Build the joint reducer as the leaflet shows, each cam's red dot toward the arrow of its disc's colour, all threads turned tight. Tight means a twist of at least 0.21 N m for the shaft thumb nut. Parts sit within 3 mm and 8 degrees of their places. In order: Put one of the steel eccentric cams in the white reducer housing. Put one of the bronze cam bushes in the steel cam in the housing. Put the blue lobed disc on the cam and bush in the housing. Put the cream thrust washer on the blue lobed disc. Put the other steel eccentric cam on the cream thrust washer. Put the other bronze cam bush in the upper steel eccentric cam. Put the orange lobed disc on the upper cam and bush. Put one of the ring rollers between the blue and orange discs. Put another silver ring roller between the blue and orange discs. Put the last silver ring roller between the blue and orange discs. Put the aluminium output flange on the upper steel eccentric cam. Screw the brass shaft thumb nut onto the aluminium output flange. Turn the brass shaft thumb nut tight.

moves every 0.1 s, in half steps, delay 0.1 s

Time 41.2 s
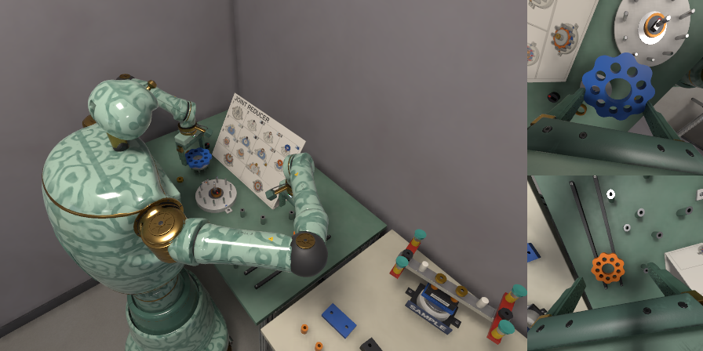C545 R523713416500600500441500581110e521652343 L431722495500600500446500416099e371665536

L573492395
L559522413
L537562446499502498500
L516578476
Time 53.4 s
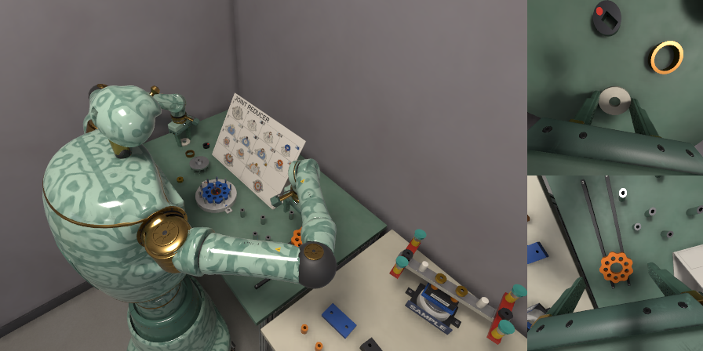C545 R527713409500600500441500581110e524652337 L405751555500600500444500417053e346668523

L499496498500500500490
L504482488500500500490
L515468472
L533460439
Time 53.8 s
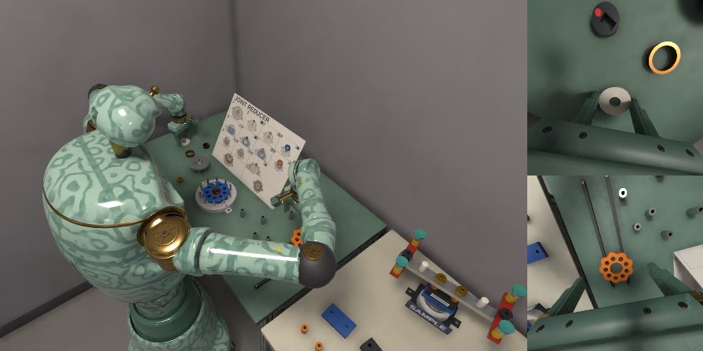C545 R526713410500600500441500581110e524652337 L406749554500600500445500417053e346668523

L548458411
L555458399
L557458398e524494511
L556460397
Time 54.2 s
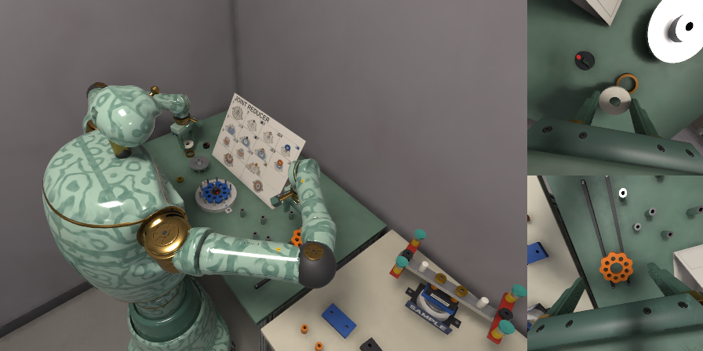C545 R527713409500600500441500581110e524652337 L414741538500600501445501417053e346667523

L556460397
L556460397
L556458397
L556458397
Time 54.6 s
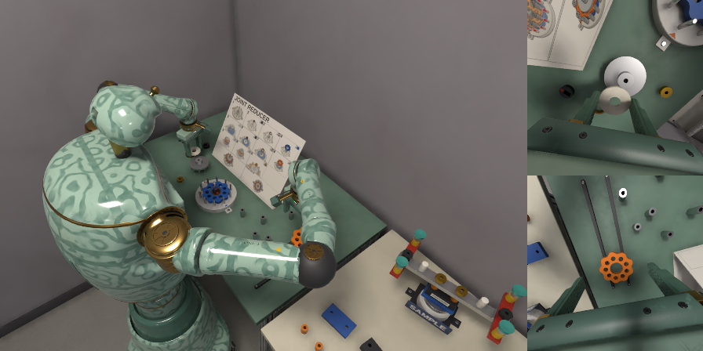C545 R526713409500600500441500581110e524652337 L426732516500600501445500417053e356667527

L556458397499500498500
L556458397
L557458398
L557460398
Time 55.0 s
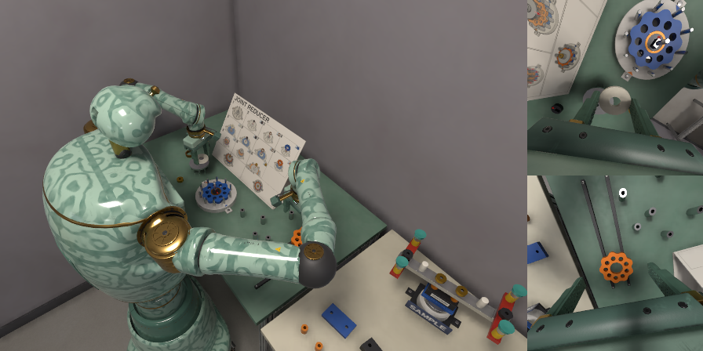C545 R527713409500600500441500581110e524652337 L438723493500600501445501417053e376666529

L553466400
L542494417
L530528439
L515568467
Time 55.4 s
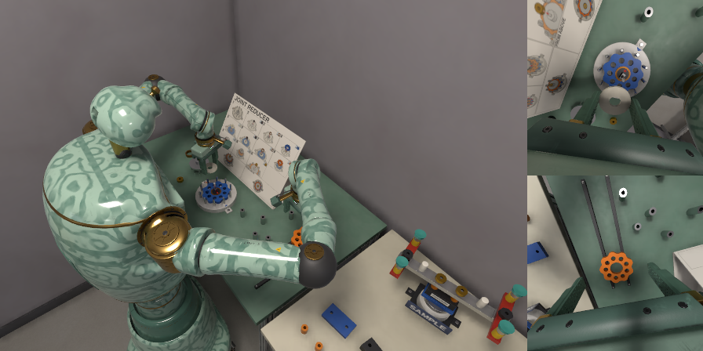C545 R527713409500600500441500581110e524652337 L449717473499600501444501417053e400661526

L504590491
L500578500
L499550503
L498524501
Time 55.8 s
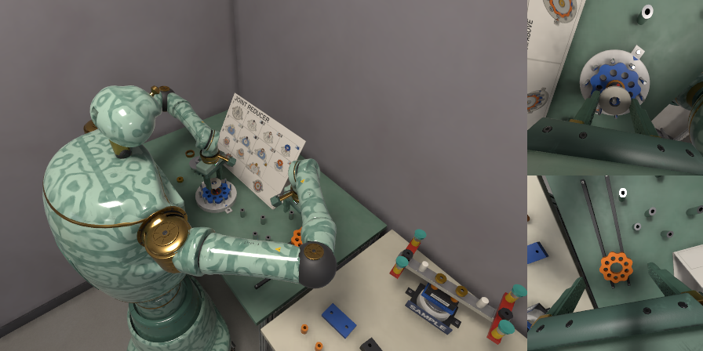C545 R527713410500600500441500581110e524652337 L451733469499600500445500417053e404672523

L498508501
hold
hold
hold
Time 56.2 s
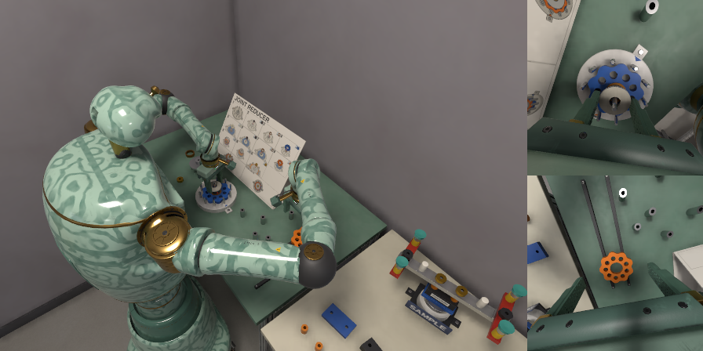C545 R527713409500600500441500581110e524652337 L451736469500600500445500417053e404674523

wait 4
L500504500
L502508499
L502510499
L499512498
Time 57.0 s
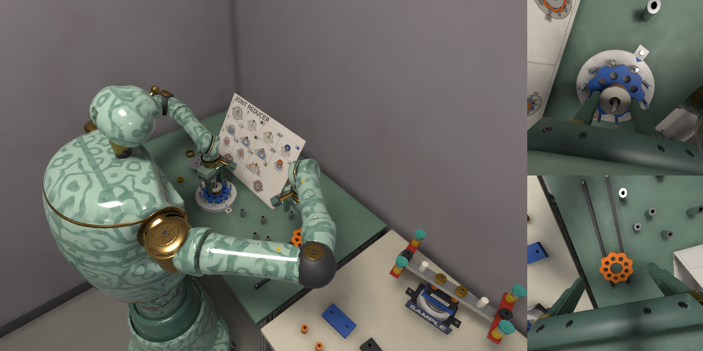C545 R527713409500600500441500581110e524652337 L452737469500600500445500417053e404675523

L497518499
L499520498
L500516500
L500510500
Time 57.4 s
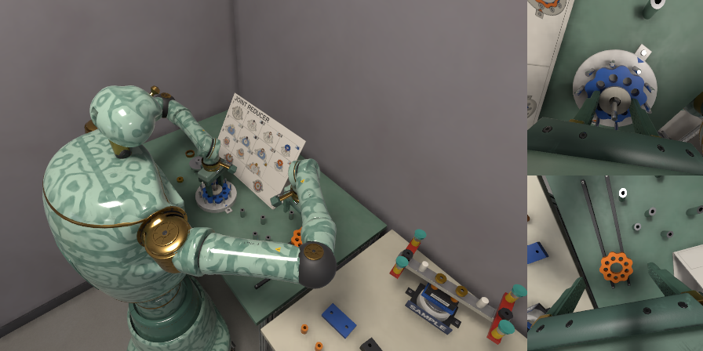C545 R527713409500600500441500581110e524652337 L452741469500600500445500417053e404677523

hold
hold
hold
L500500500500500500512
hold
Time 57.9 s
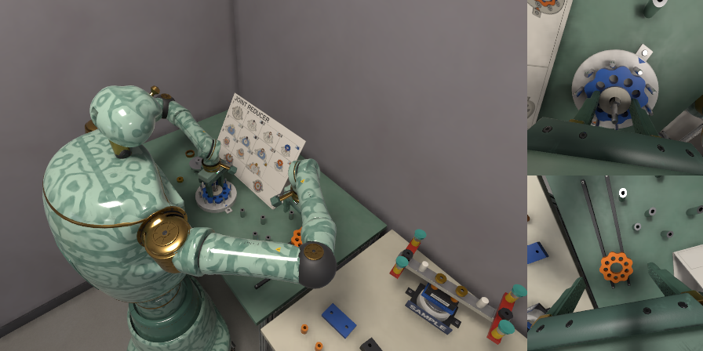C545 R527713409500600500441500581110e524652337 L452742469500600500445500417053e403678522

L497500499
hold
L497496499
L499476503
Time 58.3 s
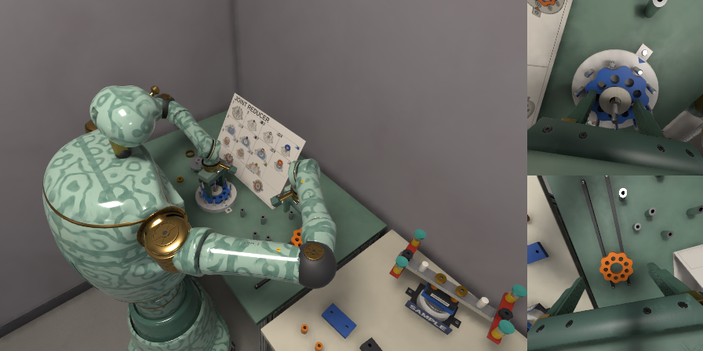C545 R527713409500600500441500581110e524652337 L451742469500600500444500417065e403678522

L497452511
L491434541500504500500
L482432573500508500500
L475452599500510500500
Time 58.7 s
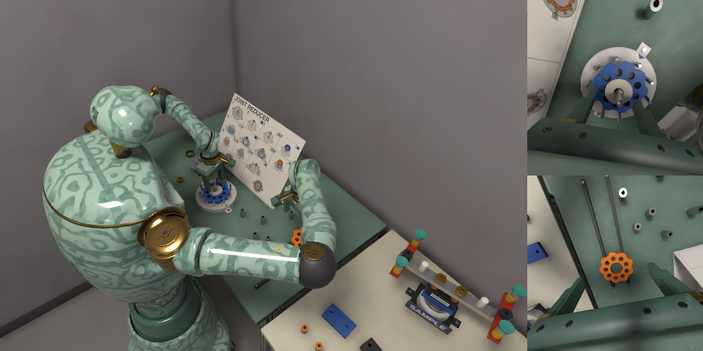C545 R527713409500600500441500581110e524652337 L451733473500600500444500417065e400672525

L470474613500510500500
L468488619501510502500
L469494621501512502500
L471494620501512502500
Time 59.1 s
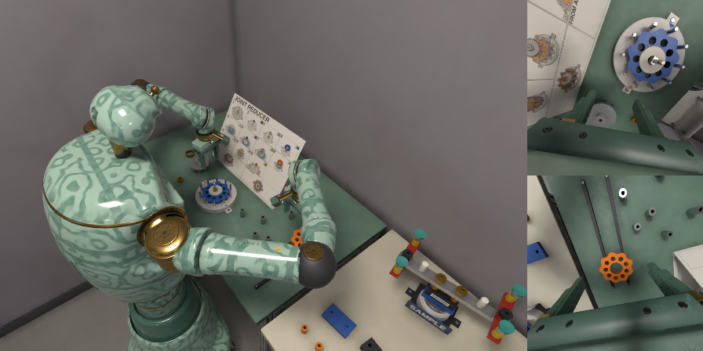C545 R526713409500600500441500581110e524652337 L445726496500600500438500422065e380667529

L471494620501510502500
L470494618500510500500
L470496618502510499500
L470498618503510501500
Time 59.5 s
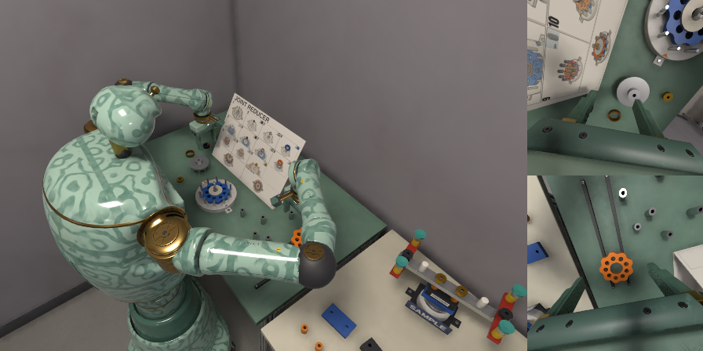C545 R527713409500600500441500581110e524652337 L439725522500600499431499428065e367666529

L471508615503510501500
L479540587502508499500
L487568555
L494566525503502501500
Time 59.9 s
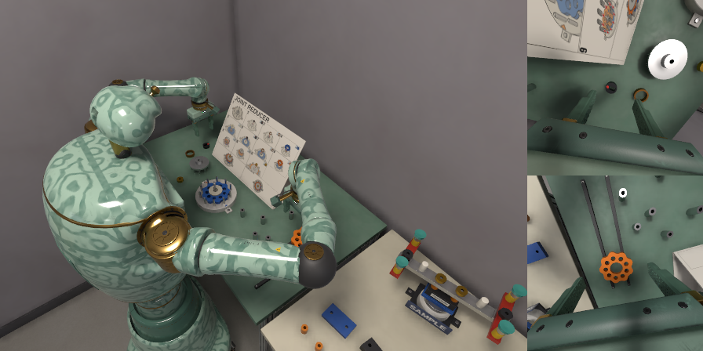C545 R527713409500600500441500581110e524652337 L433728545500600499426500433065e363667528

L497546507
L499526498
L501516497
hold
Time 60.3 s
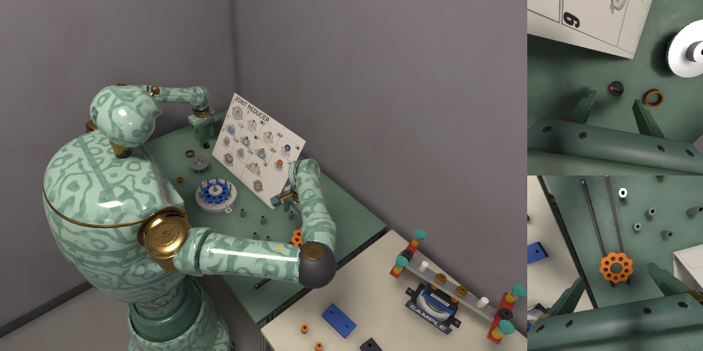C545 R527713409500600500441500581110e524652337 L432739548500600500426500433065e364671528

hold
hold
hold
hold
L499512498500500500487
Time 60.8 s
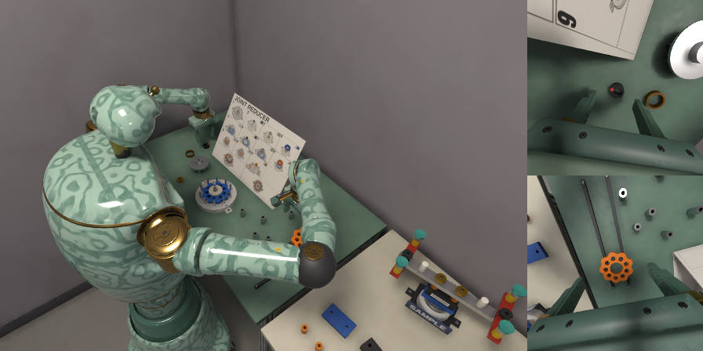C545 R527713409500600500441500581110e524652337 L432740548500600500426500433065e364672528

L498528497
L500540496
L500542496
L498536497
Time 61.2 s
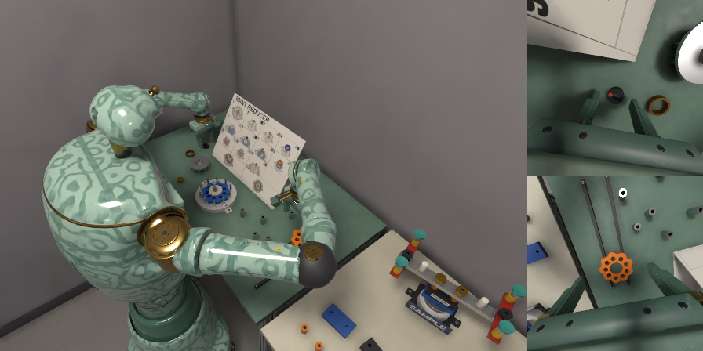C545 R527713409500600500441500581110e524652337 L432746547500600500425500433052e365674528

L499522498
L500510500
hold
hold
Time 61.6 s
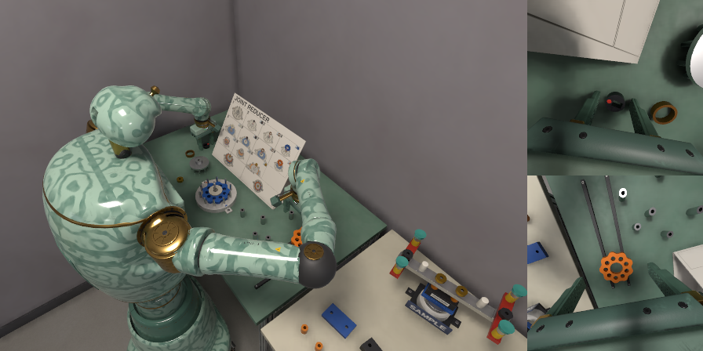C545 R527713409500600500441500581110e524652337 L432751547500600500426500433052e365676527

hold
L499498498500500500460
L499498498500500500460
L500500500500500500463
hold
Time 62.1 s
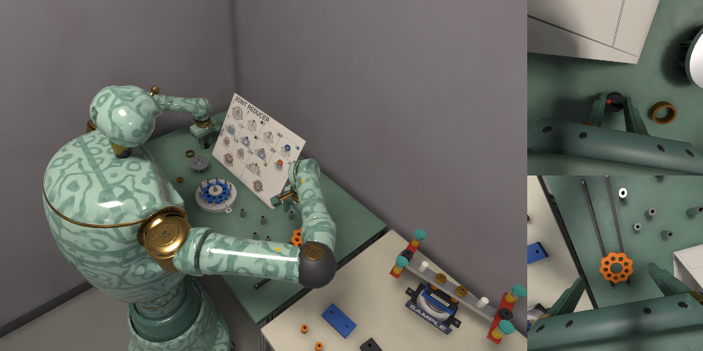C545 R527713409500600500441500581110e524652337 L432751547500600500426500433031e365676527

L499484498
L500458496500498500500
L505432478499486498500
L512414448499468498500
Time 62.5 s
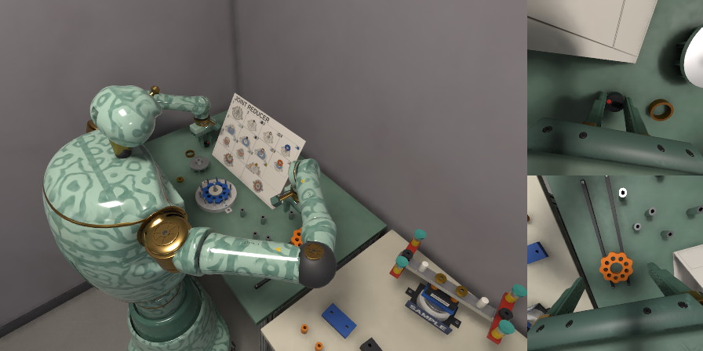C545 R527713410500600500441500581110e524652337 L432747547500600500426500433031e364674527

L520418419500450500500
L525438397498436501500
L529462380498428501500
L529478378498426501500
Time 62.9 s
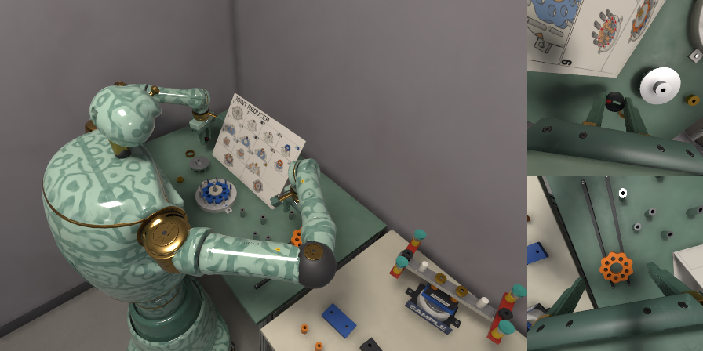C545 R526713409500600500441500581110e524652337 L436731531501600501453501412031e364669528

L531486372498424501500
L531490372497422499500
L529492373497422499500
L531492372497422499500
